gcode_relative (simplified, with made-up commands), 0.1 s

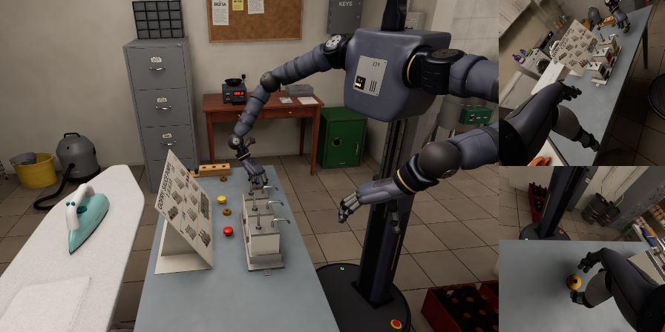R 378 -334 38, 0 0 -100, -47 88 0, 46, tips 15 16 124, 23 78 125, 6 78 125, -10 40 66, -21 39 59. L 419 381 327, 0 0 -100, -57 82 0, 96, tips 15 12 123, 21 -106 124, 4 -106 125, -13 -107 122, -28 -104 102. Base. Camera 934 839 807, -36 -81 -46, -91 41 -2

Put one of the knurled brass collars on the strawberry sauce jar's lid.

T1 G91 G1 X-0.1 Y0.3 Z-5.7 A0.1 B-0.2 C0.0 S46.7
